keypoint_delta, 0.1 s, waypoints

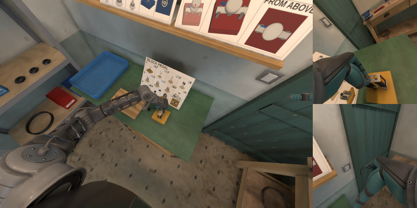R 415 233 134, 0 82 57, 100 0 -1, 96, tips 15 -12 123, 21 106 124, 4 106 125, -13 107 122. L 39 701 300, 0 100 1, -100 0 5, 2, tips 16 -34 124, 16 -59 124, 6 -44 66, -10 -41 58. Base. Head 31 64. Camera 845, 0 90 44, 100 0 0

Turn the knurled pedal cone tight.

R500499500500501499500501501 L500500501508500505494500490t499491497i501508498m500500498r500499499
